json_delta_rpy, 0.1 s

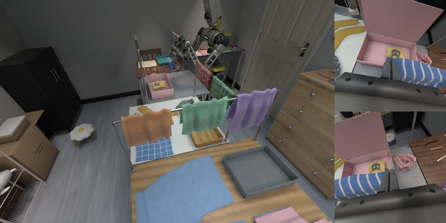R 494 -102 1081, 74 -1 -67, -1 -100 0, 2. L 495 101 1081, 74 -1 -67, -1 -100 0, 2. Base. Camera 802 1453 1583, -12 -76 -64, -98 21 -6

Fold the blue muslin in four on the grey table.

{"right": {"position": {"x": 12.4, "y": 0.0, "z": 2.3}, "grip": 0.03}, "left": {"position": {"x": 11.4, "y": -0.2, "z": 2.2}, "grip": 0.03}}
